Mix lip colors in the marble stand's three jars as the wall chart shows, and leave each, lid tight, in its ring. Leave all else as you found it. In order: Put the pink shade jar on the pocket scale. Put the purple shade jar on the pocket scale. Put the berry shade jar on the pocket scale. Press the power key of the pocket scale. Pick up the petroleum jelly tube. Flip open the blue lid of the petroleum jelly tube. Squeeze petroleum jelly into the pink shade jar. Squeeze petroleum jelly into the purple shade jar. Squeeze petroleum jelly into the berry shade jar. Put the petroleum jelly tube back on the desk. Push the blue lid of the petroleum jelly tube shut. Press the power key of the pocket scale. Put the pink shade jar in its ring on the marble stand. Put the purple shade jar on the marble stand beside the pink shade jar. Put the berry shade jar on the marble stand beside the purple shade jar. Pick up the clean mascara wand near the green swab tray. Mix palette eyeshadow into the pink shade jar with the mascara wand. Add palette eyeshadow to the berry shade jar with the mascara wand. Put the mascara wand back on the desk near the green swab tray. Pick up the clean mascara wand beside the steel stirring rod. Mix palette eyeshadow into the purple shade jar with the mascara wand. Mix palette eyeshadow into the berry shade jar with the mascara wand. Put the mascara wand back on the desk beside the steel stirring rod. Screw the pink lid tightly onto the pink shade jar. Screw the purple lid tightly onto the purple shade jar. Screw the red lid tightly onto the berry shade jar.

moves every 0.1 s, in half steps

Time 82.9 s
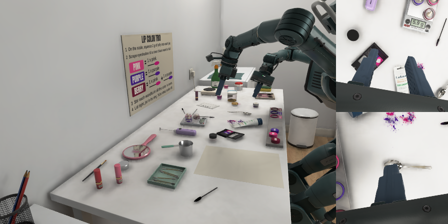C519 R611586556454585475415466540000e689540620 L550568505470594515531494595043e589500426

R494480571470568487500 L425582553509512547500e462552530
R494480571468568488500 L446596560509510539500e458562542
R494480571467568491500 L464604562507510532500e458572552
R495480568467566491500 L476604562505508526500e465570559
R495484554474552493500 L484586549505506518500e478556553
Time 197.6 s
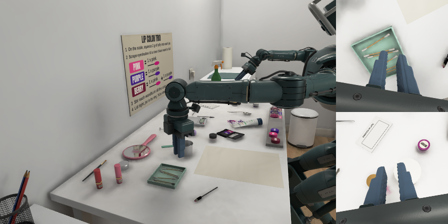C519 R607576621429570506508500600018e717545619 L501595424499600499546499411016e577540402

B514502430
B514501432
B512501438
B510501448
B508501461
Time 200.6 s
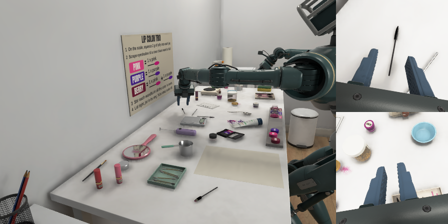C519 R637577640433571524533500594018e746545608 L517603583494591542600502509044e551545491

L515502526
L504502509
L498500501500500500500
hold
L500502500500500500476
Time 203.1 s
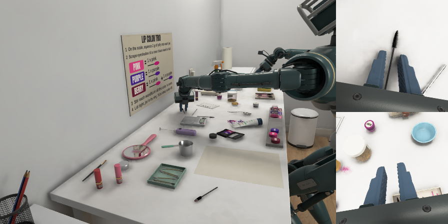C519 R637577640433570524533500594018e746545608 L517613587496590543599500510020e553552496

hold
hold
hold
hold
L500500500500500500480
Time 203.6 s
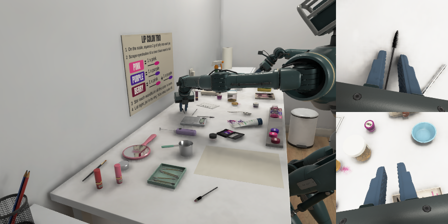C519 R637576640433570524533500594018e746545608 L517613587496590543599500510019e553552496

hold
hold
hold
hold
hold
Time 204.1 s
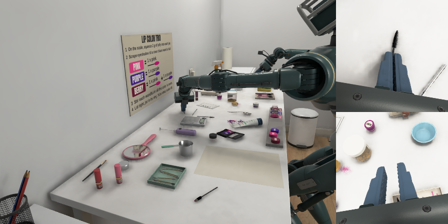C519 R637576640433570524533500594018e746545608 L517613587496590543599500510002e553552496

R491498489501492497510 L500482500
R479496476499484496500 L503464498499506503500
R468492463500476493500 L526454492498530511500
R463492455500470493500 L552454487494556521500
R461492449500466493500 L567458482492574527500
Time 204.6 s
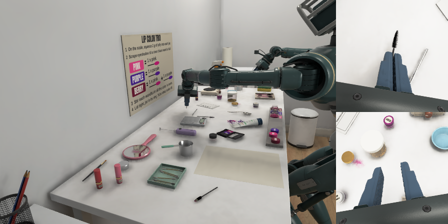C519 R630575631434574511514498599028e740545611 L524603585498591542598511482002e551547492

R463490448500464493500 L573468480489584531500
R463488448498464494500 L576472481491586533500
R465490447499466496500 L576472481493586533500
R467490447498466497500 L575472479492586534500
R469488446497466499500 L573472480493586536500
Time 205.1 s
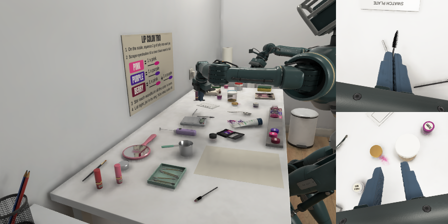C519 R620572617437577489481499598028e729544614 L545595579499593536547532418002e549541484

R470488448497466499500 L572472481493584536500e500470493
R472488447497466499500 L572472481491584537500
R473486448497466502500e460496505 L573472480491584537500
R476488449495466503500e462496504 L570472480491582537500e502484499
R476486449495466503500 L570472482489580538500e506472506
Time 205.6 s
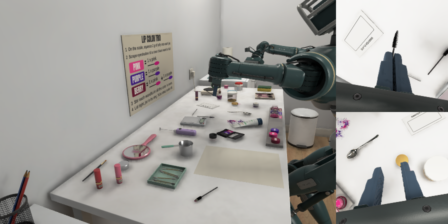C519 R613569603444576467451501587028e718544616 L564588574492594532464527411002e549534483

R477486448495466503500 L570472482491580540500e511464512
R480484448494466506500 L570470482489582541500e512462514
R481484450493468507500 L569472481489580541500e514466517
R482482452493468507500 L570472482487578542500
R482482452493468507500 L570472482487576542500
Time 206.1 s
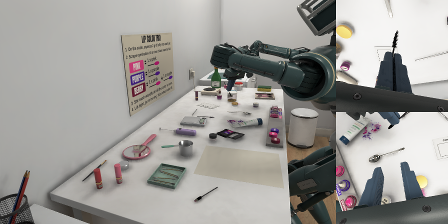C519 R607564589453570447426502567028e706545616 L583580569479592533408493461002e552525487

R484482451492468510500 L569468485487576545500
R486484454492470510500 L567470485487574545500
R491486465493476507500 L553476489490560535500
R492490474496482505500 L536484493492540524500
R496494486 L518494495495520511500
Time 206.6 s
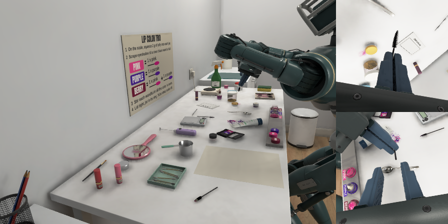C519 R604561579463565433413500549028e697548615 L597573566469587539409461514002e558516493

R499498496498498501500
L500500500
hold
R497502499
R487516484
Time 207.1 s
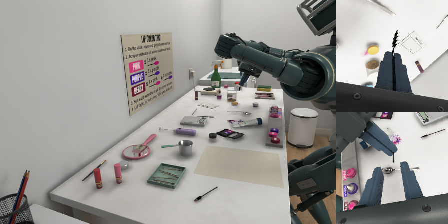C519 R604561579462564433413500549028e697548615 L597573565470587539409462515002e558515493

R477530472
R477530469
R483522475
R490520478
R491518482
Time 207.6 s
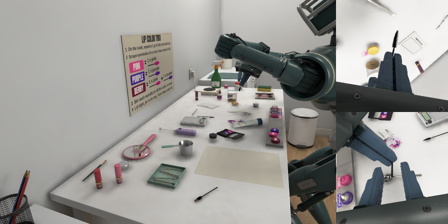C519 R599568572463564433413500549028e693551614 L597573565470587539409462515002e558515493

R492512488
R497504495
hold
hold
R500500500500502500472
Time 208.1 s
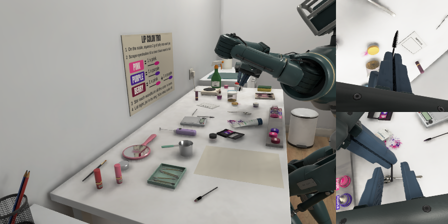C519 R599569571462564433413500549028e692552614 L597573565470587539409462515002e558515493

hold
hold
hold
hold
L500500500501500502500
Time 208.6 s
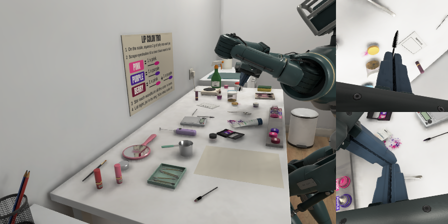C519 R599569571462564433413500550002e692552614 L597573565470587539409462515002e558515493

hold
hold
hold
L500500500500500500514
hold
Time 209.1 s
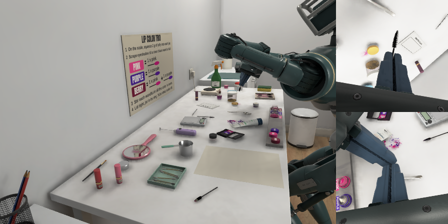C519 R599569571462564433413500550002e692552614 L597573565469587539409461514002e558515493

hold
hold
hold
hold
hold
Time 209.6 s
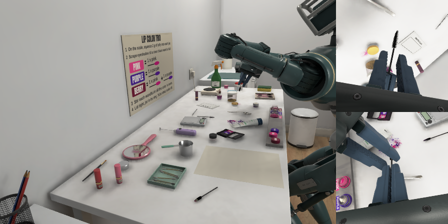C519 R599569571462564433413500550002e692552614 L597573565469587539409461515016e558515493

hold
R503494505 L504484492500500500484
R507492507 L507472481499496498500
R522500497503508498500 L493480457491482489500e494484470
R532514479505516497500 L473502434483466478500
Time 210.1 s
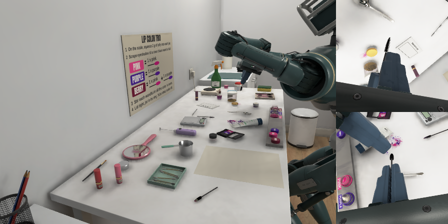C519 R602569570460565436415500553002e695551615 L596570559471590532406467508000e558513490

R518530447507520496500 L455526422478456471500
R497544416506522494500 L445544421476452471500
R476544398506522494500e462482494 L440550420473448467500
R464538399507520496500e439474488 L442548421473448467500
R456532402505518497500e419472479 L444548422475448469500
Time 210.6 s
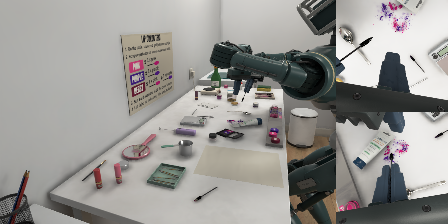C519 R598579547452571448427500568002e691548614 L581581537492600501406492467000e550522473

R451530401504516495500 L444548422473448470500
R446528401504514495500 L445546424475448469500
R443526403503514498500 L446546426475448469500e495534431
R440522406503514498500 L446546426473448467500
R438520407503512498500 L446544426475450469500
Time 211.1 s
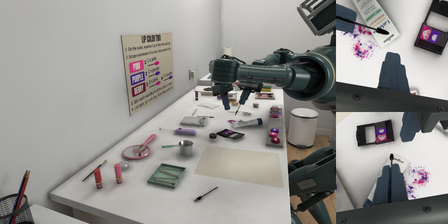C519 R583586521449574457436500577002e664542601 L566593517526595481432504427000e548533454

R434520407503512498500 L447544427475450469500
R436518411502510499500 L447540432475450469500
R449514431502508499500 L458532448480460477500
R465510454502506499500 L471522464486474486500
R483504478 L486510483493488493500
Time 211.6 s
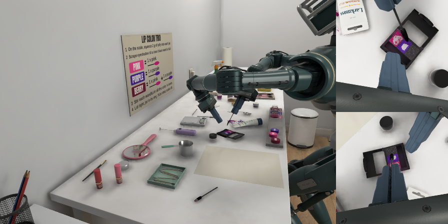C519 R569590502447576462441499581002e646543582 L555602503553582479463500407000e549541444

hold
L500500500
hold
R500502500 L502502499
R500512500 L514516493
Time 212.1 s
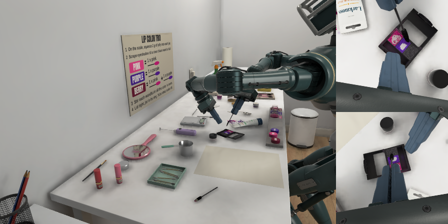C519 R569591502447576462441499581002e645543581 L556603502553582479463500407000e549541444

R500522500499502498500 L527530487498500501500
R499526498 L521536488
R502524499 L508530494
R500516500 L502518499
R500506500498500501500
